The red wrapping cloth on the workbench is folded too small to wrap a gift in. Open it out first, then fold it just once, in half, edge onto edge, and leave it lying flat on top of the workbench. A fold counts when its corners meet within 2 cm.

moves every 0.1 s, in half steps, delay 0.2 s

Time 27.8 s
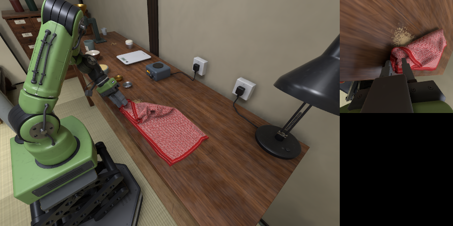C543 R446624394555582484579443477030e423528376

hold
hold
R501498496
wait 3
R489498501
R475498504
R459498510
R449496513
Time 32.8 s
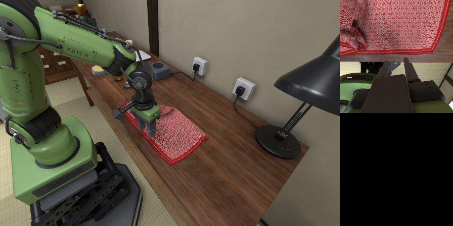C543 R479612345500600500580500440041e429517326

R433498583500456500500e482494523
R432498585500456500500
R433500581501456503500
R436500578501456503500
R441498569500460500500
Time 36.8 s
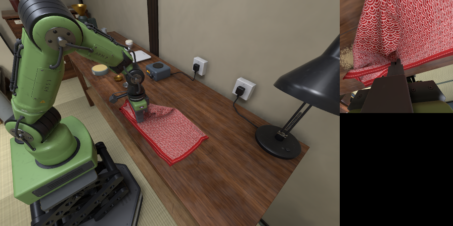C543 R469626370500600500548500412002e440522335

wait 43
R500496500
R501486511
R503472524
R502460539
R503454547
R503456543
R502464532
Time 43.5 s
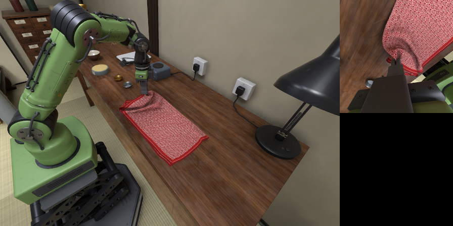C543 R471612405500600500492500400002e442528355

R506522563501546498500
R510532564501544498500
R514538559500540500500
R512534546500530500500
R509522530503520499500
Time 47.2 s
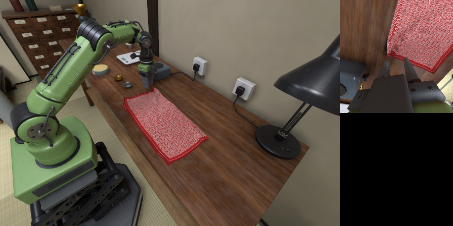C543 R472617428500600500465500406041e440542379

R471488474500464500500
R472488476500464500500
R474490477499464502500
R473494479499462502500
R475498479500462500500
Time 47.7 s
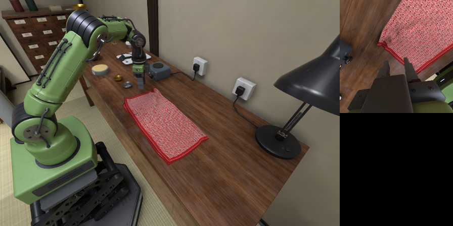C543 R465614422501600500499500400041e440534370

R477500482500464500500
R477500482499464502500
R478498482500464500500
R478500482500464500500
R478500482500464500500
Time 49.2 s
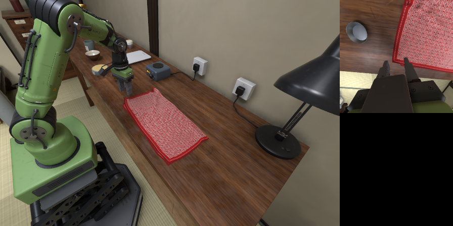C543 R446615409500600500585500448041e431522357

R477500482499464502500e494494487
R478500482499464502500e496494488
R482500486500470500500
R487498489500480500500
R494498494500490500500
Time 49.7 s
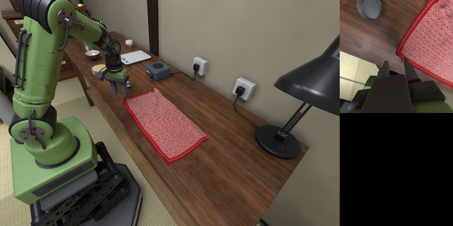C543 R441616405500600500598500479041e428520354

hold
R499498497
hold
R501498498
R506504502
R512510508
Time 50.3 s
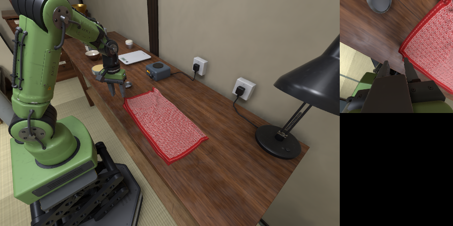C543 R439616404500600500599500489041e427519354

R518516514
R522518518
R518518514
R515514511
R509506505
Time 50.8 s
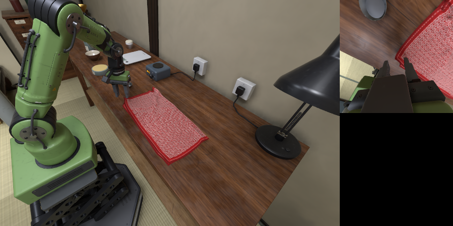C543 R443620407500600500599500489041e431522358

hold
hold
hold
hold
R499508491
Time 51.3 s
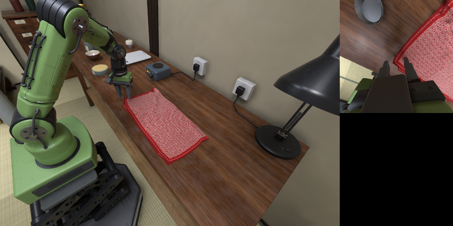C543 R445622408500600500599500489041e433524360

R496518486
R496520486
R497514491
R498506493
hold
hold
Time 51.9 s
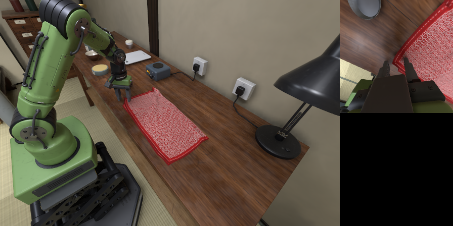C543 R444626406500600500599500489041e435525360

R499498497500500500492
hold
hold
R501498498
R501498498500500500492
hold
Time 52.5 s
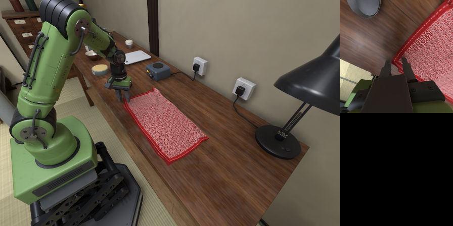C543 R444626406500600500599500489033e435525360

hold
R499498497502500501490
R499498497502500501490
R501498498500500500500
hold
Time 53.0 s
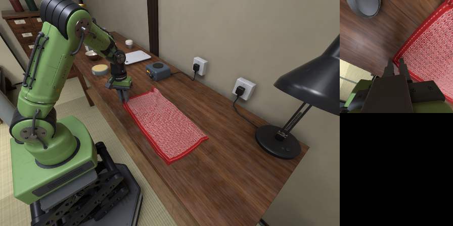C543 R444626406500600500599500489015e435525360

hold
hold
R499496497500500500492
R499496497500500500492
R499498497500500500495
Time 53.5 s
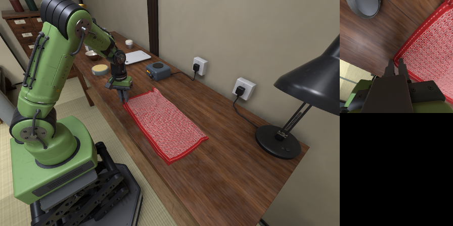C543 R444627406500600500599500489015e435525360

hold
R501498498
hold
R506492496
R515482494
R525470489
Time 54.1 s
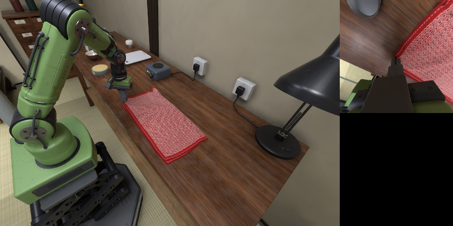C543 R444626406500600500599500489002e435525360

R536458487
R537458485
R532464487
R520476492
R508488494
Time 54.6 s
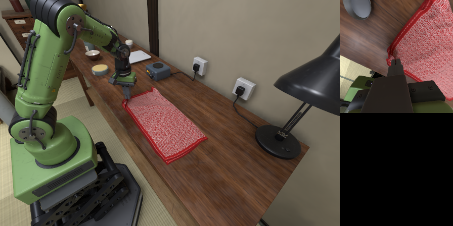C543 R451619404500600500599500489002e433522355

hold
hold
hold
R513496492501494496500
R529492482501488492500
R552486469500480487500
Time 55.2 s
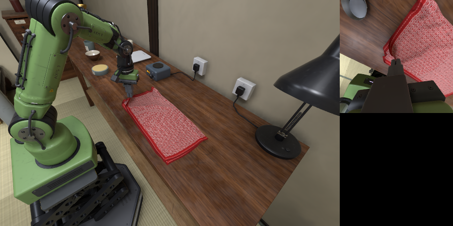C543 R454616403500600500599500489002e432521354

R573482457499472483500
R588478451501466479500
R594476451499462477500
R597480462499462477500
R597486479499462477500e523510489
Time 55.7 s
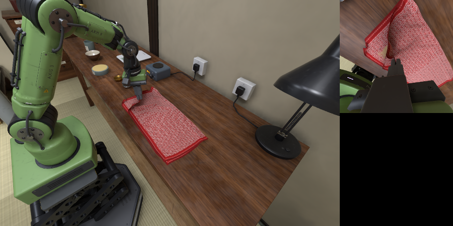C543 R469613394512599501599488509002e431519350

R597494505499462477500
R596500528499462477500
R596504542499462477500
R596506548499462477500
R594506552499462477500
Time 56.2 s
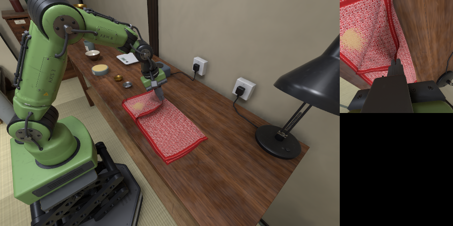C543 R495610392530595508585470542002e437523349

R591506557501460477500
R584504566502460475500
R576502576502462475500
R569500584501462477500
R563502588501462477500
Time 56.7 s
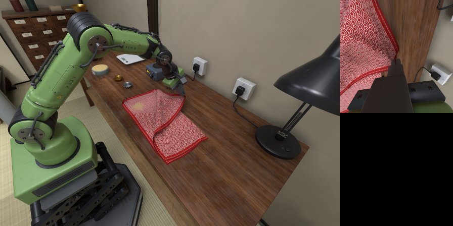C543 R520612406544588520558455568002e449534357

R554500592501462477500
R542498596501460477500
R518498599502460475500
R492498601502462475500
R471498600501464479500
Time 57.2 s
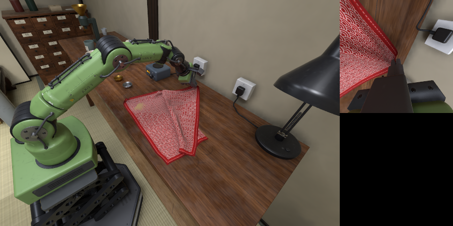C543 R536613429550578536521448583002e457551369

R460504596500468481500
R458516581501476485500
R462526565501486492500
R467534550501494496500
R470536539
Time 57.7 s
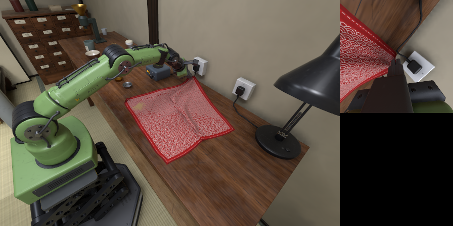C543 R530615454551569551487448584002e454560380

R477528526
R485516514
R492506504
R498500499
hold
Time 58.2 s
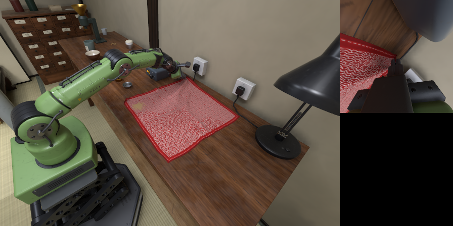C543 R524623464551568553483448584002e451566386

hold
R499498496
R497500495
R498500493
R500498494500498500514
hold
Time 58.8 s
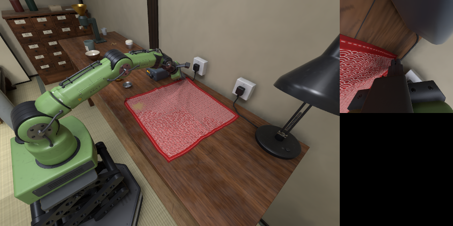C543 R524624464551568553484447583002e451566386

hold
hold
hold
hold
hold
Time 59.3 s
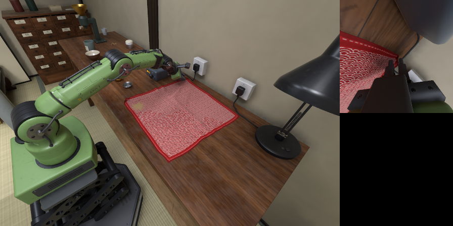C543 R524624463550568553483448583016e452566386

hold
R499498510
R499496523
R499490534
R496476532
R485458506496502505500
R473446472492502510494
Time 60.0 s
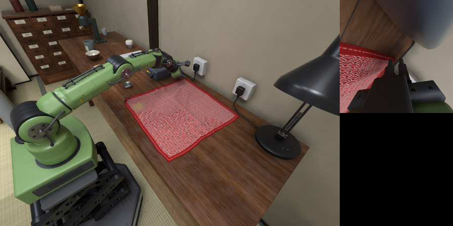C543 R524623469550568553483448583016e451573389

R452450440486502516500
R432470419480504523500
R424480412474506527500
R422484411474504529500
R423486409474504529500
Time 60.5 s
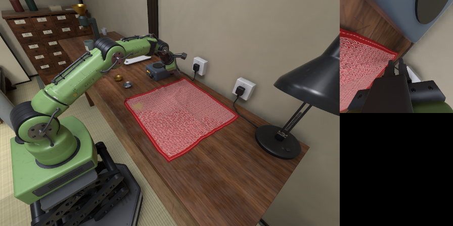C543 R512613458541580543492456589010e447556385

R420488410474504527500e481444462
R414496417477504524500
R408506421480504521500
R405512424481504519500
R407512425482504517500
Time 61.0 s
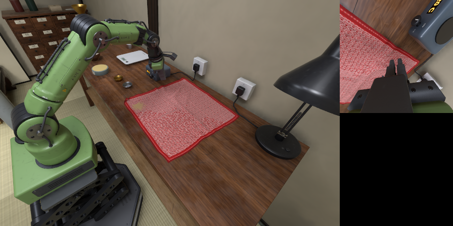C543 R491611436522595523503475597009e440537374

R406514427484504518500
R406514427484502516500
R406514427484502516500
R407512429484504516500
R425510441487504515500
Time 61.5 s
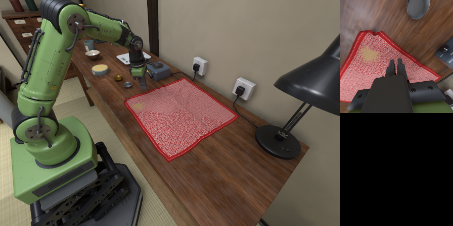C543 R466614417509599509509491599009e431525365

R447506457490502511500e493488483
R472502476
hold
hold
hold
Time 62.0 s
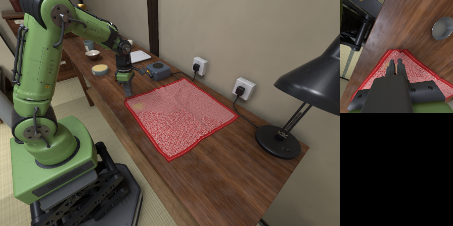C543 R451617406500600500511500599009e426520359

R510514501
R520530502
R522542503
R512544502
R491534501
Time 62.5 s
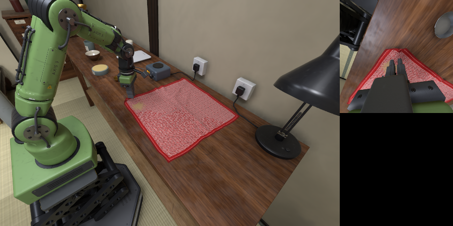C543 R454621406500600500511500599009e429522361

R470520501
R453508503
R443500506
R437498506500500500497
R439496505
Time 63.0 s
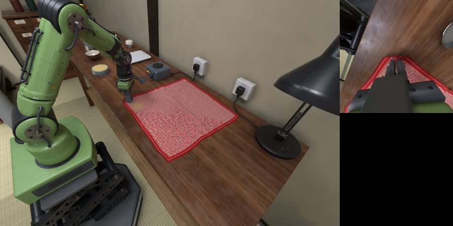C543 R448628408500600500511500599009e430524365

R448482504
R463466503
R482454498500500500506
R497454497
R503470499
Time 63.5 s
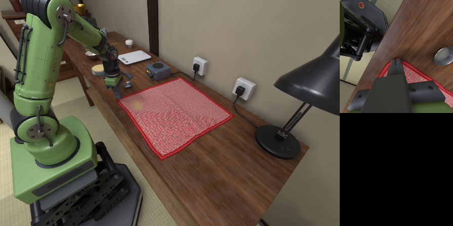C543 R435624409500600500511500599003e424521364

R503488499
hold
hold
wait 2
R513496504503496499533
R530492512504490495500
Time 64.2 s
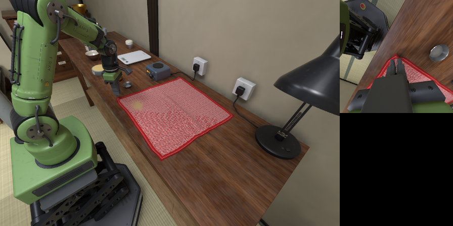C543 R436619409500600500511500599008e421519361

R553488524508484490500
R571484534509478486500
R587480541511476485500
R594478546512474483500
R596478547513472481500
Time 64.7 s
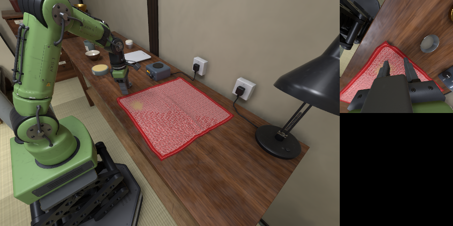C543 R448616416508600505498495600041e423520363

R594480546513472481500
R596480548513472481500
R593482550513472481500
R587490554512472477500
R581498560511474474500e532538530
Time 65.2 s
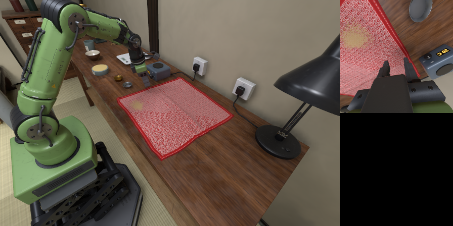C543 R474611429520596519471487595041e430526368

R575506567509474472500e528544537
R570512567510476470500e517546545
R566514568510476470500e506550551
R565514570508474469500e506556552
R562514567508476471500e509560549
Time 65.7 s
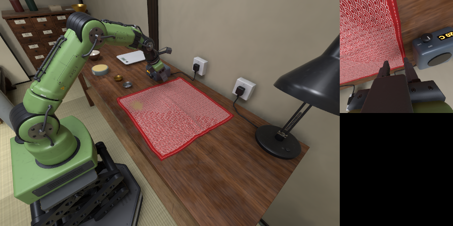C543 R495613446536587533447490584041e437536377

R556512561509478473500e511558542
R541508543509484480500e509548530
R525504527506490487500e506536521
R510500514
R503498505501498498500
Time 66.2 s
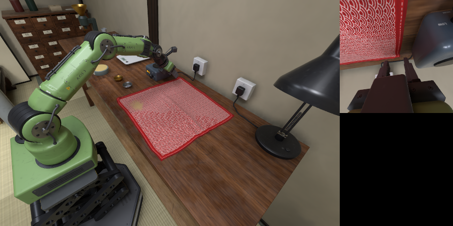C543 R509617461547576546431499572041e439550388

hold
hold
R494500473499502504500
R491502444496506507500e487468487
R486502413490508511500e480458485
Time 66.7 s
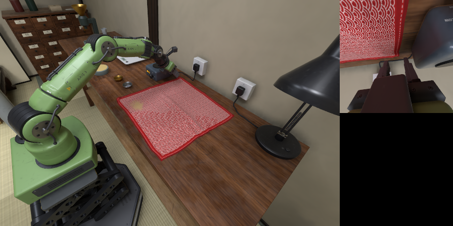C543 R510617462547575546430500571041e439553390

R483506393486510516500e479456480
R483508381486512518500e486454472
R481508378485512520500
R481508378483512520500
R480510382484512518500
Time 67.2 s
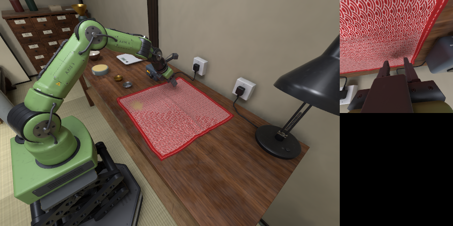C543 R506619437541584535436499577041e434542384

R484522402487510515500
R488532427490506511500
R494532460493502508500
R497522482
R503510491
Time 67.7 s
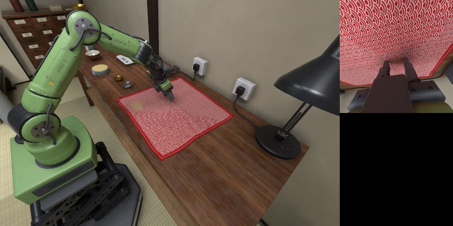C543 R502625412532592522443500582041e434535377

R509504486500502500500
R517504480
R523504476
R523504476
R514502482
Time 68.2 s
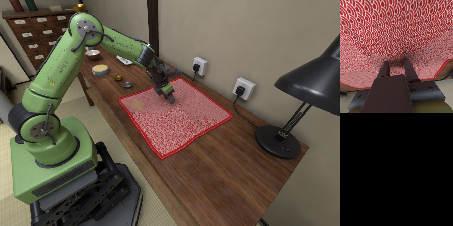C543 R504627409531593521443500582041e437536376

R508488490
R504470499501498498500
R507456523504496495500
R510458547507496492500
R515472575511494487500
